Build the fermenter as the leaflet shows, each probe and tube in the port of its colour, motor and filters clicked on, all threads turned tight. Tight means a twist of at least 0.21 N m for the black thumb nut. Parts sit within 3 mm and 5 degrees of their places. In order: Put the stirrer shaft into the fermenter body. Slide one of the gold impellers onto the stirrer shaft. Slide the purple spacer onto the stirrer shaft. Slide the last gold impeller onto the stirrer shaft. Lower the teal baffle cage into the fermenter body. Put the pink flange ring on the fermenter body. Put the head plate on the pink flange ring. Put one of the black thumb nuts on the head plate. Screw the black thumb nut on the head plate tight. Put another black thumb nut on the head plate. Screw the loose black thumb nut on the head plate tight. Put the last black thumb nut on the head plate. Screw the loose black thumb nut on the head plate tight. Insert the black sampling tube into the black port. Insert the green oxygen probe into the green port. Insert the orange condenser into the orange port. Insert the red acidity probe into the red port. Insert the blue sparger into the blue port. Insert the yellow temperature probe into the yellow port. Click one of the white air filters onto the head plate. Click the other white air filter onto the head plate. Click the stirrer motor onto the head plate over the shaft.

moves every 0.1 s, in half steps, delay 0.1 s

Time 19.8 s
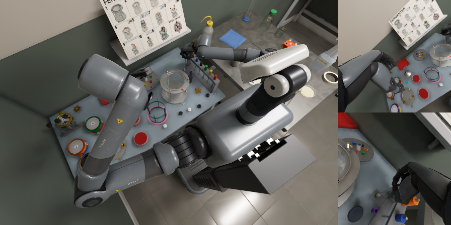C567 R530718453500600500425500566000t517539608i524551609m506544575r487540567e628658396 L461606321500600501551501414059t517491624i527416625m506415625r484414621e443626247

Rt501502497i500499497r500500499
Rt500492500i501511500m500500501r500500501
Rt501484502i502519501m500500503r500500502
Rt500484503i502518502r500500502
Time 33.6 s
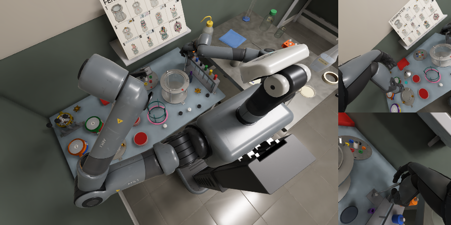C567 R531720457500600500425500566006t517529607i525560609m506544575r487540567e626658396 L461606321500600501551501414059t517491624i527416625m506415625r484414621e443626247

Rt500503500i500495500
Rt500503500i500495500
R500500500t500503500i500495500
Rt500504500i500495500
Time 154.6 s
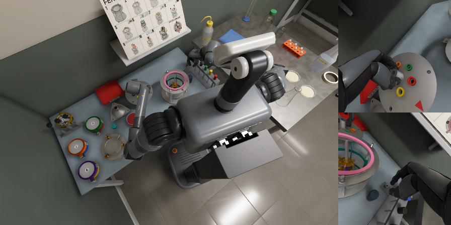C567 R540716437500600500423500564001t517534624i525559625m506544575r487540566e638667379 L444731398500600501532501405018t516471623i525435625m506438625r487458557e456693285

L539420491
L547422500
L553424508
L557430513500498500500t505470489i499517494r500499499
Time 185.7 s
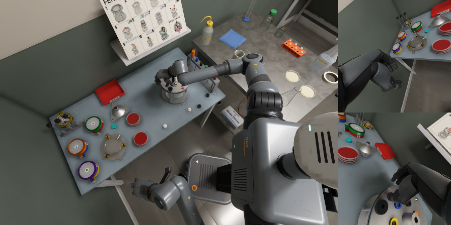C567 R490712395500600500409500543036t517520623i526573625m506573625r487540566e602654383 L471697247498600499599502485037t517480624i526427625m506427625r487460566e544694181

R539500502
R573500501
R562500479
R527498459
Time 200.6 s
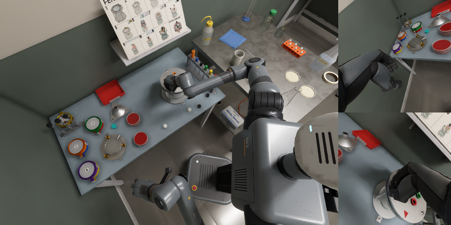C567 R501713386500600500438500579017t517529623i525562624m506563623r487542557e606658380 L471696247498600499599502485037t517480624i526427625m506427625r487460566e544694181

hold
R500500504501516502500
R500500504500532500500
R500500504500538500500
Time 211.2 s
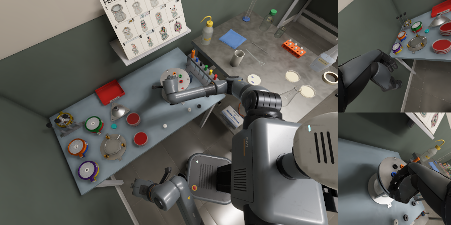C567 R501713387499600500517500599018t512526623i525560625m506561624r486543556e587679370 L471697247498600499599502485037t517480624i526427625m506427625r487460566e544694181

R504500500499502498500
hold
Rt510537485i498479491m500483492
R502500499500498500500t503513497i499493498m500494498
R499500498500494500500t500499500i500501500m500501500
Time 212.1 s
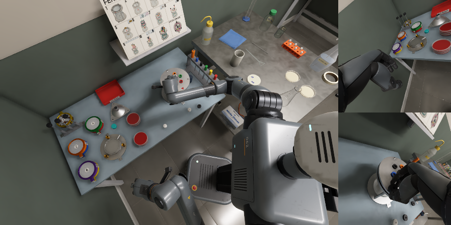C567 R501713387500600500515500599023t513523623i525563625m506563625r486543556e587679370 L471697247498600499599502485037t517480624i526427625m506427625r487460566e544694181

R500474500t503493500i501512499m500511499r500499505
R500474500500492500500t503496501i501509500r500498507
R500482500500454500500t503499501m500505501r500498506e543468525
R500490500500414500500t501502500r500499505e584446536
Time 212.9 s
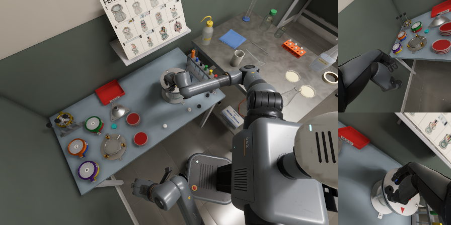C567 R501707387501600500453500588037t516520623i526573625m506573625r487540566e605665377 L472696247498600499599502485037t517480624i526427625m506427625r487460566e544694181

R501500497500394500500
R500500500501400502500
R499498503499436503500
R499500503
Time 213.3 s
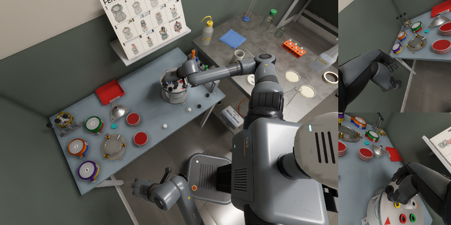C567 R502707386501600501402501519036t517520623i526573625m506573625r487540567e615649381 L471697247498600499599502485037t517480624i526427625m506427625r487460566e544694181

R500510500
R501520497500500500500e500502500
R500524500
R500526500
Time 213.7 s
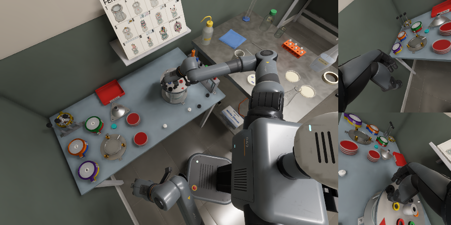C567 R501709386500600500400500508036t517520623i526573625m506573625r487540567e614647381 L471697247498600499599502485037t517480624i526427625m506427625r487460566e544694181

R500518500
Rt500502500i500498500m500497500
Rt500505500i500495500m500495500
R500498500m500495500
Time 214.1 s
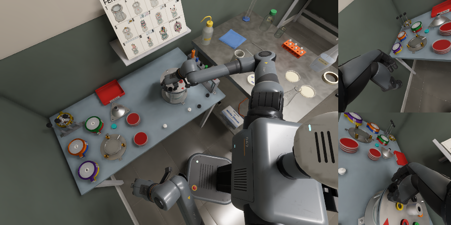C567 R501713386500600500400500509036t517520623i526573625m506572625r487540567e614648381 L471697247498600499599502485037t517480624i526427625m506427625r487460566e544694181

Rt500504500i500495500m500495500
Rt500504500i500495500m500495500
Rt500499500i500495500m500495500
Ri500495500m500495500
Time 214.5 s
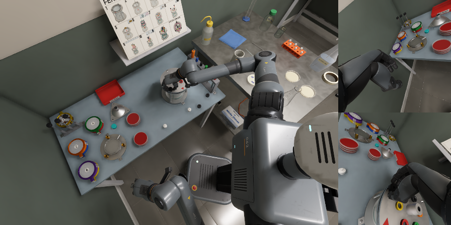C567 R501713386500600500400500509026t517524624i525567625m506567625r487540567e614648381 L471697247498600499599502485037t517480624i526427625m506427625r487460566e544694181

Rt500501500i500499500m500499500
Rt501518496i499493498m500492497r500500499
Rt504536487i499484494m500485492r500500497
Rt506547476i498477490m500478487
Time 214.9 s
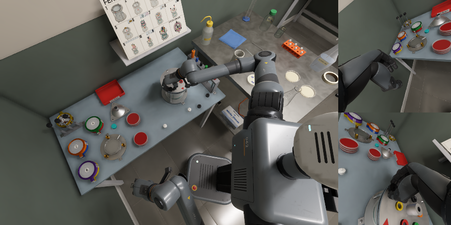C567 R501713386500600500400500509022t517525624i525564625m506563625r487540567e614648381 L471697247498600499599502485037t517480624i526427625m506427625r487460566e544694181

Rt506545477i498477490r500500497
Rt506545476i498475489m500477487r500500497
Rm500477488
Rr500500497
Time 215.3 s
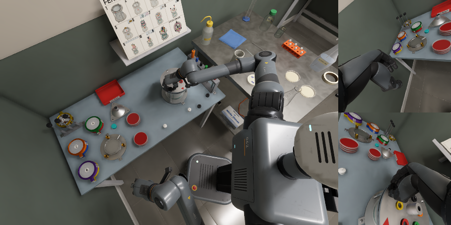C567 R502713386500600500400500509018t517528623i525563624m506562624r487541562e614648381 L471697247498600499599502485037t517480624i526427625m506427625r487460566e544694181

R500498500500502500500
R498500501500514500500r500500497
R498500504500528500500
R498498504500534500500
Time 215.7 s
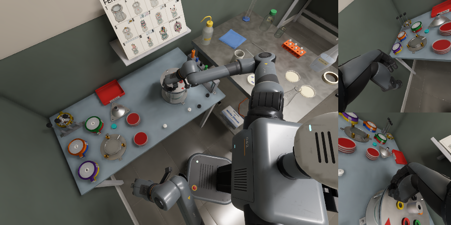C567 R502713386500600500401500516018t516528623i525563624m506563624r487541559e614650381 L472696247498600499599502485037t517480624i526427625m506427625r487460566e544694181

R499498505500536500500r500501498
R499498505500538500500
R499498505500538500500
R500498507500538500500t513545476i498478490m500476487r500502499
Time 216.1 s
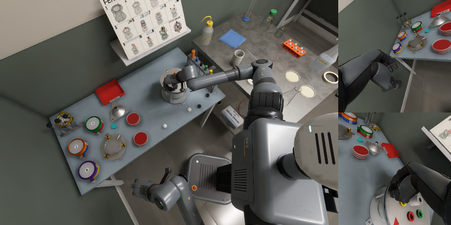C567 R501713386500600499409500542017t511528623i525561624m506563625r487541557e614658378 L471697247498600499599502485037t517480624i526427625m506427625r487460566e544694181

R502498508502538499500
R502498508502538499500
R502498508500540500500t517545476
R502498508500540500500 L502500503
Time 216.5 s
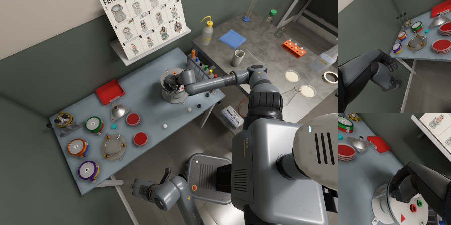C567 R501713386500600500422500562017t509528622i525560624m506563624r486543556e611664375 L471697247498600499599502485037t517480624i526427625m506427625r487460566e544694181

R504498507502538499500
R504498507502526499500t518546476i498480491
hold
Rt520546475
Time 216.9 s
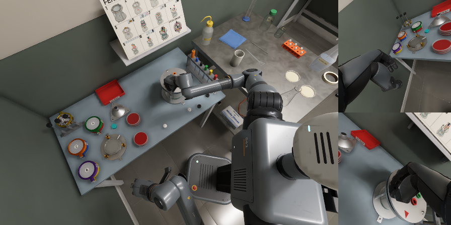C567 R501713386500600500438500579017t509528622i525560624m506563624r486543556e607670373 L471697247498600499599502485037t517480624i526427625m506427625r487460566e544694181

hold
R503498505 L502498499
R504498507500508500500e496496505
R507500508500514500500
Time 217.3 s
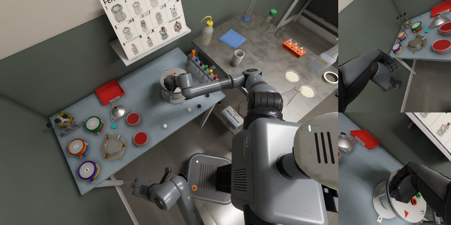C567 R501713386500600500438500579017t511528623i525560624m506563624r486543556e607670373 L471697247498600499599502485037t517480624i526427625m506427625r487460566e544694181

R507500508499516498500t519547474
R507500508499514498500
R506500506502510499500
R506500506502508499500
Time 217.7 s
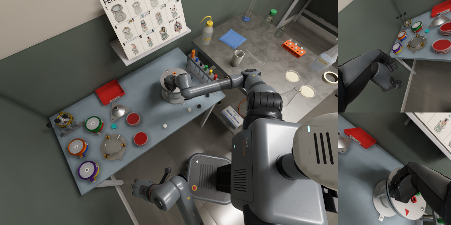C567 R501713386499600500444500583017t513528623i525560624m506562624r486543556e606670374 L471697247498600499599502485037t517480624i526427625m506427625r487460566e544694181

hold
hold
R503500505500502500500t511529490i499488496m500486494
R502500503500498500500t501503500i500499500m500498500
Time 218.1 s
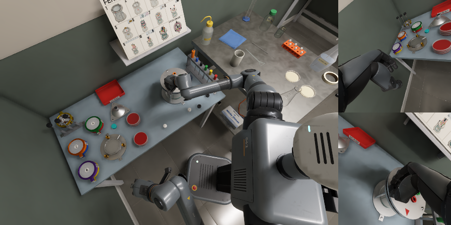C567 R501713386500600500445500584017t514527623i525560624m506563624r486543556e606670373 L471697247498600499599502485037t517480624i526427625m506427625r487460566e544694181

R502498503502498499500t500499500i500501500m500501500
R502498503501498497500t500499500i500502500m500501500
R502492503t500499499m500502499
R503484501500500500500t500499499i500502499m500503499
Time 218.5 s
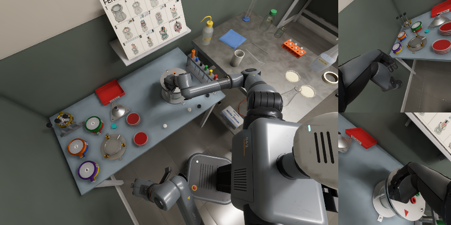C567 R501712387500600500443500582023t513524624i525563624m506564625r486543556e606670374 L471697247498600499599502485037t517480624i526427625m506427625r487460566e544694181

R503476501t502495500i501508500m500508500r500499503
R502474499t503495500i501511500m500508500r500499505
R500482500t503496501i501508501r500499505
Rt502499500r500499505
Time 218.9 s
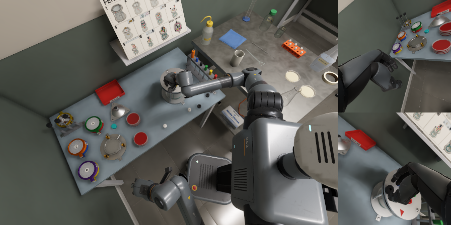C567 R501707387500600500443500582035t515520623i526571624m506572624r487542560e606669375 L471696247498600499599502485037t517480624i526427625m506427625r487460566e544694181

R500500500t501501500r500499505
Rr500499504
Rr500499503
Rr500499502
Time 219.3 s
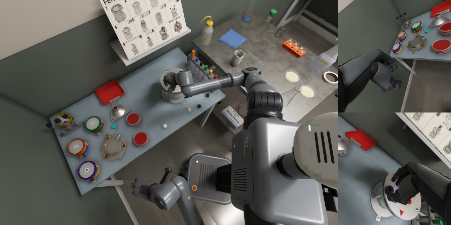C567 R501707387500600500443500582036t517520623i526573625m506573624r487541566e606669375 L471697247498600499599502485037t517480624i526427625m506427625r487460566e544694181

R499500498
hold
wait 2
R496484498t500496500i500504500m500504500
R490468492
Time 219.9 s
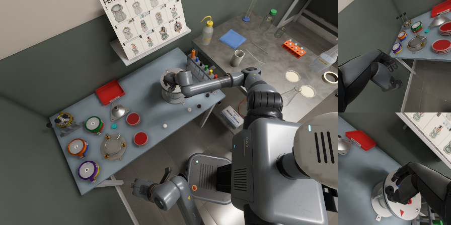C567 R501707387500600500443500582036t517520623i526573625m506573624r487540567e606669375 L471697247498600499599502485037t517480624i526427625m506427625r487460566e544694181

R473466479
R461476463500502500500
R471498443e456510501
R491522431500502500500e479514492
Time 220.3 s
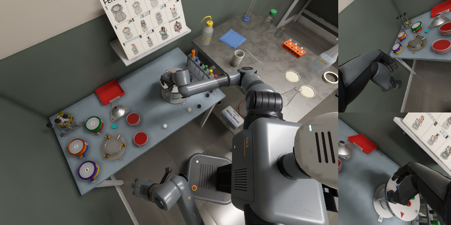C567 R496701382500600500443500582044t517517623i526577625m506577624r487540567e599669376 L472696247498600499599502485037t517480624i526427625m506427625r487460566e544694181

R520546432e508518486
R543560439500502500500e533518481
R558568449e550514479
R563568458498502501500e559506479
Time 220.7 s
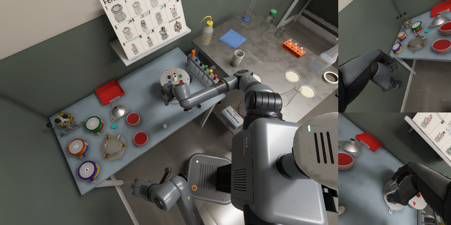C567 R499710368500600501444499583044t517516623i526577625m506577624r487540567e599673373 L471697247498600499599502485037t517480624i526427625m506427625r487460566e544694181

R568568466e566500477
R571566474500502500500e567492479
R577564484e569482482
R581560496499502498500e571472483
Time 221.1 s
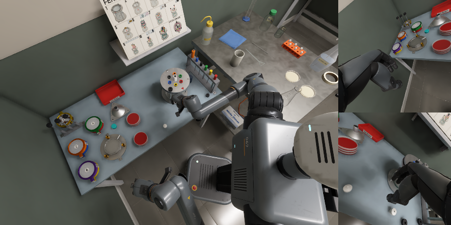C567 R514725360500600500446499584044t517516623i526577625m506577624r487540567e613673369 L471697247498600499599502485037t517480624i526427625m506427625r487460566e544694181

R583554511499504498500e572462485
R584546527e569450487
R579538546500502500500e564442490
R575532560500502500500e556440492
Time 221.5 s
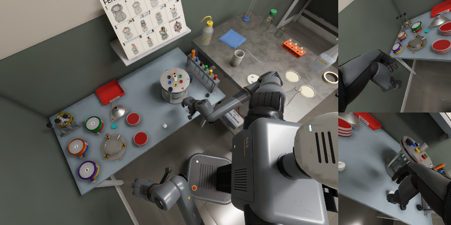C567 R532736362500600500447500585044t517516623i526577625m506577624r487540567e629664365 L471696247498600499599502485037t517480624i526427625m506427625r487460566e544694181

R572536557500502500500e545450489
R566542549500502500500e535466484
R553538534e525482483
R536532518e517496485
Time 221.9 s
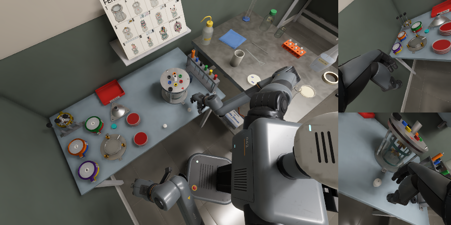C567 R548745374500600500449500586044t517516623i526577625m506577624r487540567e639654363 L471696247498600499599502485037t517480624i526427625m506427625r487460566e544694181

R519518508e507502491
Re501502497
R500500500
hold
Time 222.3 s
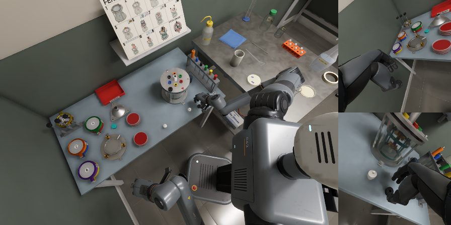C567 R553749376500600500449500586044t517516623i526577625m506577624r487540567e642653361 L471697247498600499599502485037t517480624i526427625m506427625r487460566e544694181

hold
R504514500
R507530500
R506536499
R503534498
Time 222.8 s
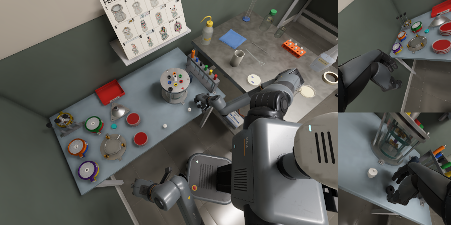C567 R554752376500600500449500586044t517516623i526577625m506577624r487540567e642655360 L471697247498600499599502485037t517480624i526427625m506427625r487460566e544694181

R500520500
Re495502503
hold
Rt500504500i500497500m500498500
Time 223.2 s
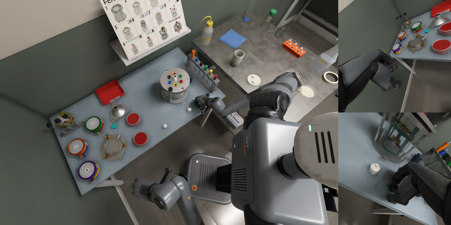C567 R554757376500600500449500586044t517516623i526577625m506577624r487540567e641658358 L471696247498600499599502485037t517480624i526427625m506427625r487460566e544694181

R500500500500502500500t500506500i499495500m500495500
Ri499495500
Rt500504500i499494500m500495500
Rt500503500i499494500m500495500
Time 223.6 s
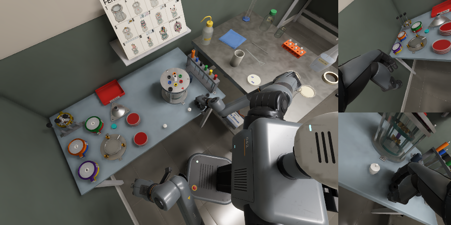C567 R554757376500600500449500586035t517521623i526573625m506573624r487540567e641658359 L471697247498600499599502485037t517480624i526427625m506427625r487460566e544694181

Rt500503500i499494500
Rt500503500i499494500m500495500
Rt500504500i499494500m500495500
Rt500504500i499494500
